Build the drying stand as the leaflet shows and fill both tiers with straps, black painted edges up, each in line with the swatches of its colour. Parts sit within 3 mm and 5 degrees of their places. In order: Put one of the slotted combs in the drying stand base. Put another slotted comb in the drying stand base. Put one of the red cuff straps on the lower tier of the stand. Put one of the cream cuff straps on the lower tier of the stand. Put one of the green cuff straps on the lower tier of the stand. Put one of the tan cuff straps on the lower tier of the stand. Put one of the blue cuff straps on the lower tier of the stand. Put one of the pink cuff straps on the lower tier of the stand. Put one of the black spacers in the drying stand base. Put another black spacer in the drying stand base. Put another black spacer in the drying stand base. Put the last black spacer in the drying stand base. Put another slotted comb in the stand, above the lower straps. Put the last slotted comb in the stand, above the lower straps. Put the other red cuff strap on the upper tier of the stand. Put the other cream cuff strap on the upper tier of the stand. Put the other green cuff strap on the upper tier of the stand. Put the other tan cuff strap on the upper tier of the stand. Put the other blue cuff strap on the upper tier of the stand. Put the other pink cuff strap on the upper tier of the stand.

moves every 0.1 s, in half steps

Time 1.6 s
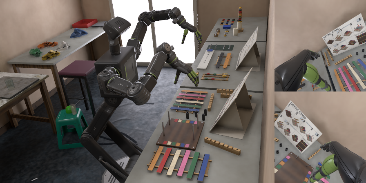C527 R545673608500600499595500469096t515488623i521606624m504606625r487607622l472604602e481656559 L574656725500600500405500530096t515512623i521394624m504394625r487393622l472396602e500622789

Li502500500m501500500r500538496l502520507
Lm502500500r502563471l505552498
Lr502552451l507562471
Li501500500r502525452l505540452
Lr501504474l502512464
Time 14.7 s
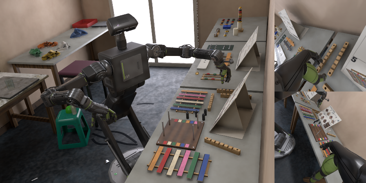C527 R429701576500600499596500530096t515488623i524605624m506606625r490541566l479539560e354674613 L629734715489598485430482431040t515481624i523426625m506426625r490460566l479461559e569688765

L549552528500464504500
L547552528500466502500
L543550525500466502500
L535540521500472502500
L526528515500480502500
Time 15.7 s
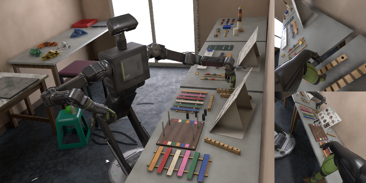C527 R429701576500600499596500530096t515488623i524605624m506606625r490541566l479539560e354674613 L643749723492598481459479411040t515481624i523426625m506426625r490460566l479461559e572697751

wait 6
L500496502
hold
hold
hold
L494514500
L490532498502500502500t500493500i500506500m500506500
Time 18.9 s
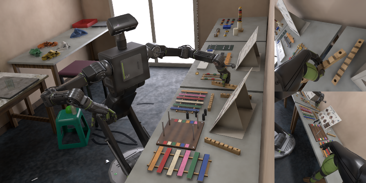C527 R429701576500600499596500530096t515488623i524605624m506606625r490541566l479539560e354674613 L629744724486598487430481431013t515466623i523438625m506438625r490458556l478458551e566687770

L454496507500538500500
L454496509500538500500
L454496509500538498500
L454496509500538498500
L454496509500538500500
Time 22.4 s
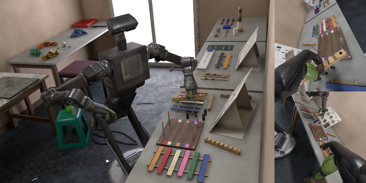C527 R429701576500600499596501530096t515488623i524605624m506606625r490541566l479539560e354674613 L552723654499599514500486599013t515465623i523438625m507438625r490457556l478458551e572703737

L459476415496538500500
L459476415496538500500
L461484419498536500500
L464498425498534500500
L474518449496524502500
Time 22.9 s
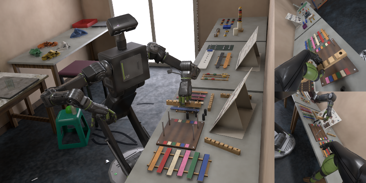C527 R429701575500600500596500530096t515488623i524605624m506606625r490541566l479539560e354674613 L542720631504599513534487593013t515465623i523438625m507438625r490457556l478458551e570705709

L489536480
L500532500498502500500
L502514506
hold
L500498502
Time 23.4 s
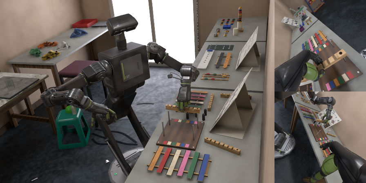C527 R429701576500600499596500530096t515488623i524605624m506606625r490541566l479539560e354674613 L540725628504599511538488592013t515465623i523438625m507438625r490457556l478458551e568707708

hold
hold
hold
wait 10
L502498504
hold
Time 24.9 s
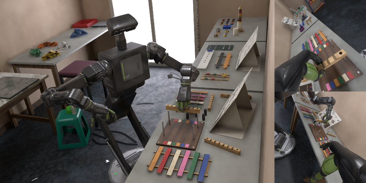C527 R429701576500600500596500530096t515488623i524605624m506606625r490541566l479539560e354674613 L540726628504599511538488592013t515465623i523438625m507438625r490457556l478458551e568707708

hold
L500500502
L498504504500500498500
L496510504498498496500
L498512504
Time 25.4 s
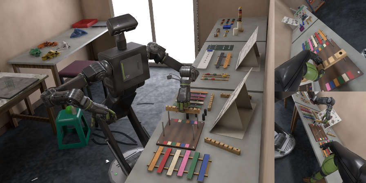C527 R429701576500600500596500530096t515488623i524605624m506606625r490541566l479539560e354674613 L540727628506599511537488592013t515465623i523438625m507438625r490457556l478458551e568708709

L500514504
L500512502
L500510502t503479492m499513494
L502506502
hold
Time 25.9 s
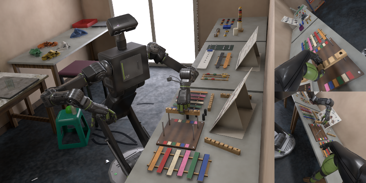C527 R429701576500600500596500530096t515488623i524605624m506606625r490541566l479539560e354674613 L540730628506599511537488592013t516466624i523438625m507438624r490457556l478458551e567709710

hold
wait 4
L500520502
L500542502
L500554502
L500554502
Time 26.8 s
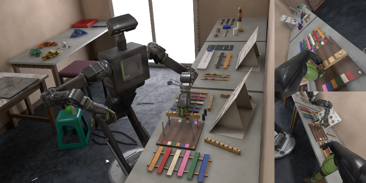C527 R429701576500600500596500530096t515488623i524605624m506606625r490541566l479539560e354674613 L540738628506599511537488592013t516466624i523438625m507438624r490457556l478458551e566712712

L500556502
L500554502
L500546502
L500534502
L500526502
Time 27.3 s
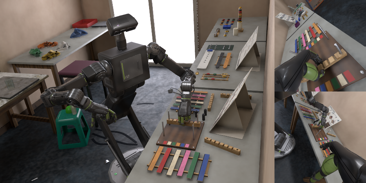C527 R429701576500600500596500530096t515488623i524605624m506606625r490541566l479539560e354674613 L540751628506599511537488592013t516466624i523438625m507438624r490457556l478458551e563716716

L500520502t501485495i499508498m499510496
Lt500495499i500503500m500503499
L500498502t500501500i500499500m500499500
Lt500503500i500497500m500497500
Lt500504500i500495500m500495500
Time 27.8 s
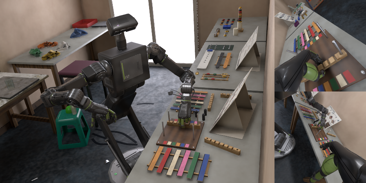C527 R429701576500600500596500530096t515488623i524605624m506606625r490541566l479539560e354674613 L540754628506599511537488592017t515468624i524436625m507436625r490457556l478458551e562717716

Li500496500
Lt500504500i500498500m500498500r500501502l500501501
Lr500501504l500501504
Lt500503500r500502507l500501503
L500494502i500499500m500499500l501501505
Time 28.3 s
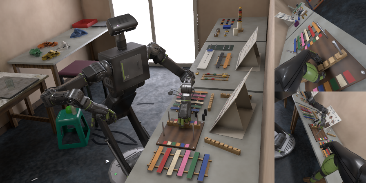C527 R429701576500600500596500530096t515488623i524605624m506606625r490541566l479539560e354674613 L540754628506599511537488592026t515473624i524432625m507433625r490459560l478459554e562717716

L500474504r500500502l500500503
L502452504t500507500i500494500m500494500r500500502l500500503
L508432510500494500500i500494500m500494500r500500502
L515428518502484502500l500500502
L525450531502474502500r500500502
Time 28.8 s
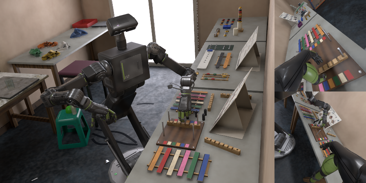C527 R429701576500600500596500530096t515488623i524605624m506606625r490541566l479539560e354674613 L541741630505599511532488594039t515480624i524426625m507426625r490459564l478460558e565713716

L531478537502466502500
L535496541504462502500l501501501
L535500541504462502500
L535500541504462502500
L535500541504462502500
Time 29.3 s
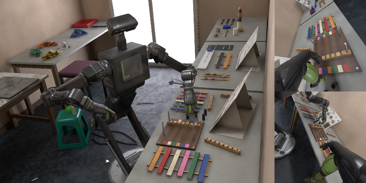C527 R429701576500600500596500530096t515488623i524605624m506606625r490541566l479539560e354674613 L550739640498599515499485599040t515481624i524426625m507426625r490459566l479461560e567712727

L535500541504462500500
L535500541504464500500e497500538
L535500543504464502500
L535502543504462502500
L535502541504462502500
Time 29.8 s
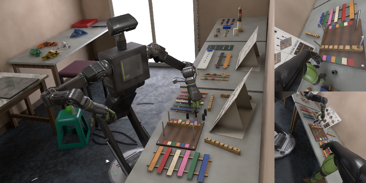C527 R429701576500600500596500530096t515488623i524605624m506606625r490541566l479539560e354674613 L559739651491598516465482592040t515481624i524426625m507426625r490459566l479461560e567710737

L535500541502462502500
L535498541502464500500
L535500541504464500500
L535502541504462502500
L535502541504462502500
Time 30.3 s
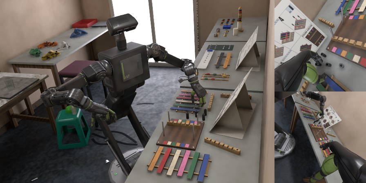C527 R429701576500600500596500530096t515488623i524605624m506606625r490541566l479539560e354674613 L568739662484598514436479574040t515481624i524426625m507426625r490459566l479461560e566708747

L535500541504462502500
L537498541504462502500
L539500541504464502500
L539500539502464502500
L541500537502462502500
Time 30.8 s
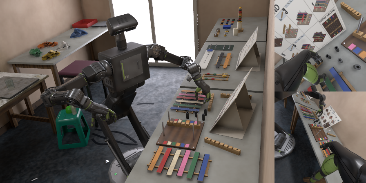C527 R429701576500600500596500530096t515488623i524605624m506606625r490541566l479539560e354674613 L577740672478597510415476547040t515481624i524426625m507426625r490459566l479461560e566705754

L545500537502462502500
L547502537502464502500
L549502536500462502500
L551500534500462502500
L553500534500462504500
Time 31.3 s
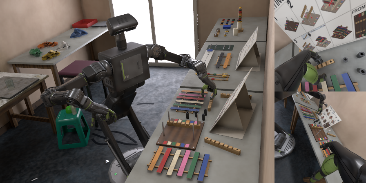C527 R429701576500600500596500530096t515488623i524605624m506606625r490541566l479539560e354674613 L590740682473596502405473514040t515481624i524426625m507426625r490459566l479461560e565702758

L555500534500462504500
L557500532500464502500
L557500532500464502500
L555500532498462504500
L555500532498462504500
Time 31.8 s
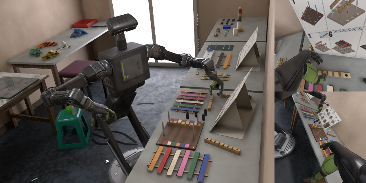C527 R429701576500600499596500530096t515488623i524605624m506606625r490541566l479539560e354674613 L605740690471595491407470481040t515481624i524426625m507426625r490459566l479461560e565702759

L555500532500462502500
L555500532500462502500
L555500532498462502500
L555500534498464502500
L555498532500464504500
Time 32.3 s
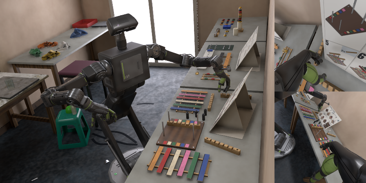C527 R429701576500600499596500530096t515488623i524605624m506606625r490541566l479539560e354674613 L620741698474594480420467450040t515481624i524426625m507426625r490459566l479461560e567702756

L553500532500462504500
L553500532498462502500
L555500532498462502500
L555500532500462502500
L553500532500464502500
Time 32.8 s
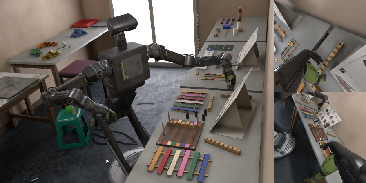C527 R429701576500600499596500530096t515488623i524605624m506606625r490541566l479539560e354674613 L635741707479593470443464426040t515481624i524426625m507426625r490459566l479461560e571700748

L551502528500464502500
L544516515498466502500
L532530503500472502500
L516522499500484500500
hold
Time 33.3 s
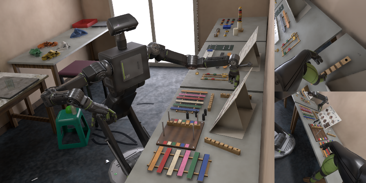C527 R429701576500600499596501530096t515488623i524605624m506606625r490541566l479539560e354674613 L645746710485593465466462414040t515481624i524426625m507426625r490459566l479461560e574698738

hold
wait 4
L498498500
hold
hold
hold
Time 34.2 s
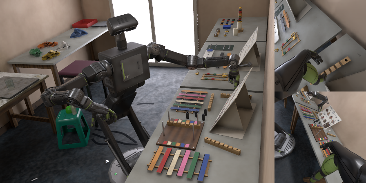C527 R429701576500600500596500530096t515488623i524605624m506606625r490541566l479539560e354674613 L645746710486593465466462414040t515481624i524426625m507426625r490459566l479461560e574698739

L494514490
L491528480
L493524484
hold
hold
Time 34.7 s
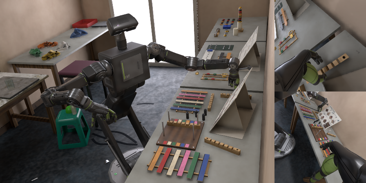C527 R429701576500600500596500530096t515488623i524605624m506606625r490541566l479539560e354674613 L644750707486593465466462414040t515481624i524426625m507426625r490459566l479461560e574701737

L498496502
hold
hold
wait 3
L498514496500498502500
L498532490t500495500i500506500m500505500
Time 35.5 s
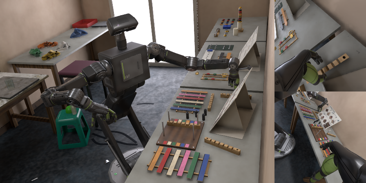C527 R429701576500600499596500530096t515488623i524605624m506606625r490541566l479539560e354674613 L644751707486593465466462414040t515481624i524426625m507426625r490459566l479461560e573701736

L496538486t500489500i500512500m500511500
L496530486t500489501i500512500m500511501
L496516492t500491500i500506499m500505500
Lt500497500i500501500m500504500
Lt501488496i499506498m499505497r500500499l500500499
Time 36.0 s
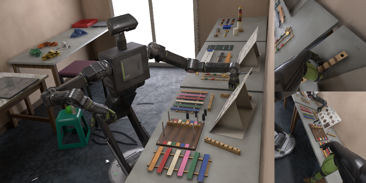C527 R429701576500600500596500530096t515488623i524605624m506606625r490541566l479539560e354674613 L644758704486593465467462414018t515470625i524438625m507437625r490459566l479461560e573703733

Lt503475490i498513496m499512495r500500497l500500497
Lt504466484i497518493m499516492
Lt504468485r500500497l501499497
Lt504468485i497519492m499517492r500500497l501499498
Lt504470486i497519493m499516493l501499498
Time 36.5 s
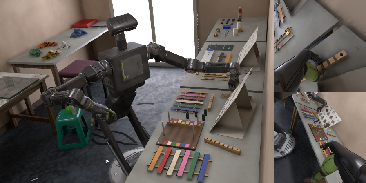C527 R429701576500600500596500530096t515488623i524605624m506606625r490541566l479539560e354674613 L644758704486593465467462414013t515467623i524439625m507439624r490459562l479460556e573703733

L498498502t503473489i497517494m498514494r500500497l500500498
L500478504t502476490i498515495m498513495l500500498
L502454510t502480492i498512495m499511495r499499497l500500498
L507422520t502484494i499511496m500509496l500499498e513470522
L509402530t501487496i498509497m499508497e517460527
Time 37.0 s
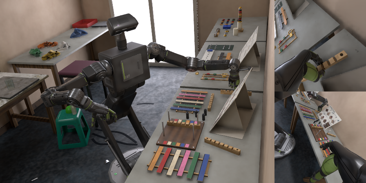C527 R429701576500600500596501530096t515488623i524605624m506606625r490541566l479539560e354674613 L644749706486593465467462414013t515467623i524439625m507438625r490459558l479459552e574700736

L509392534500504500500r500499498l500499499e517456527
L503396532500510500500t502486496i498510497l500499499
L493412528500522498500t502485495m500508496r500499499
L481430521500532498500t502483494r500499499
L474450515502538498500m500508496
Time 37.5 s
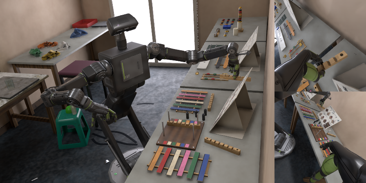C527 R429701576500600500596500530096t515488623i524605624m506606625r490541566l479539560e354674613 L644725714482593468454463419014t515468624i523440625m506439625r490458556l478458551e576691745

L470466511502538498500t502482494i498511496m499509496e490482552
L468478507500538498500t502481493i498512495e490470562
L468482505500538498500m499510495e488458566
L468488503500538498500t502480493e488460556
L468490501500540498500t503479492i498513495m500511495e487470546
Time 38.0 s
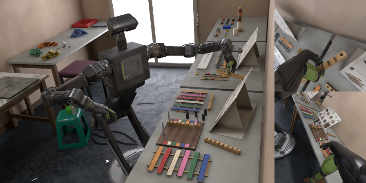C527 R429701576500600500596500530096t515488623i524605624m506606625r490541566l479539560e354674613 L636719716474594477428465440013t515468623i523440625m505439625r490457556l478458551e573683760

L468492501500540500500t503477492i498514495e485482538
L468494501500538498500
L466496499500538498500t502478492
L466498499500538498500t502480492i498513495
L466498499500538498500t502481494i498512496m500510496
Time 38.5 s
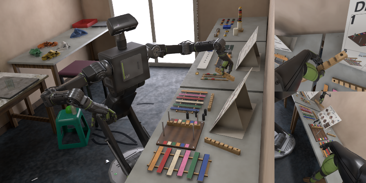C527 R429701576500600499596500530096t515488623i524605624m506606625r490541566l479539560e354674613 L627718716469594488411467470013t515467623i523440625m506439625r490457556l478458551e568682769

L466500499500538498500t502483494m500509496
L466500497500538498500i499511496
L464500497500538498500t502484495m499508496
L462498493500538498500t502485495i499510496
L462500491502538498500
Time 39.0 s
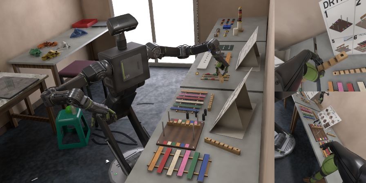C527 R429701576500600499596500530096t515488623i524605624m506606625r490541566l479539560e354674613 L617718715469595500405469504014t515468624i524440625m506439625r490457556l478458551e563690772

L462500487502538498500
L461500483500538500500t502482494i498511496m499509496
L457500477500538500500t502480493i498512496m499510496
L455500469500538498500t502479492m500510495
L449502454498538498500i498513495
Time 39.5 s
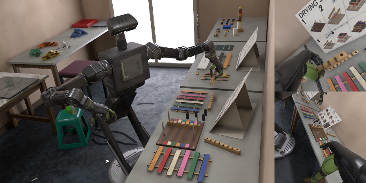C527 R429701576500600499596500530096t515488623i524605624m506606625r490541566l479539560e354674613 L606719710472595511412470537013t515468623i524440625m506439625r490457556l478458551e560693773

L444504438498538500500t502480493e512486494
L440502424498538500500e524468489
L437502414498536500500e535462477
L437504412496534500500t503482494i498511496m499509496e537468465
L441504416496532500500e535484455
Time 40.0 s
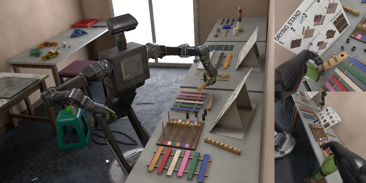C527 R429701576500600499596501530096t515488623i524605624m506606625r490541566l479539560e354674613 L590720689478596519430471565013t515468623i524440625m507439625r490457556l478458551e567686768

L441504416496532500500t503483494
L439504412496532500500
L437502408496534500500t502484495
L435502408496536500500t502482494
L435504410496536498500
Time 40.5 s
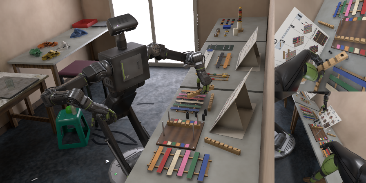C527 R429701576500600499596501530096t515488623i524605624m506606625r490541566l479539560e354674613 L574722665485596523454473584013t515468624i524440625m507439625r490457556l478458551e574696746

L435504412496536498500
L435504412496536500500
L435502412496534500500
L437504414498534500500
L437504414496536500500
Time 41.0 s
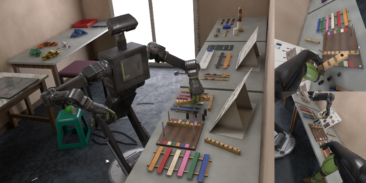C527 R429701576500600499596501530096t515488623i524605624m506606625r490541566l479539560e354674613 L557723641493597524484475595013t515468624i524440625m507439625r490457556l478458551e572704718

L435504414496536500500
L435502414496534500500
L435502414496534500500
L437502416496534498500
L458502445496524498500
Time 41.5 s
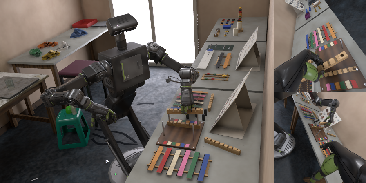C527 R429701576500600500596500530096t515488623i524605624m506606625r490541566l479539560e354674613 L540725616502597523516477596013t515468624i524440625m507439625r490457556l478458551e564704693

L485500480
hold
hold
hold
hold
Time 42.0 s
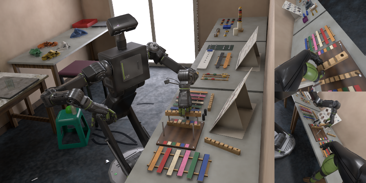C527 R429701576500600499596500530096t515488623i524605624m506606625r490541566l479539560e354674613 L538725614503598522520478596013t515468624i524440625m507439625r490457556l478458551e563704691

L473500467500514500500
L450502434498528500500
L450500434498526500500
L467500455498518500500
L485498480498510500500
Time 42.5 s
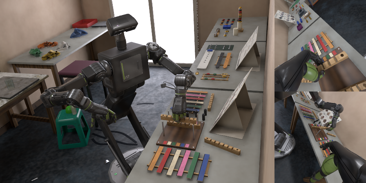C527 R428702575500600500596500530096t515488623i524605624m506606625r490541566l479539560e354674613 L529726600507598521536478591013t515468624i524440625m507439625r490457556l478458551e557701679

L496498498
hold
hold
hold
hold
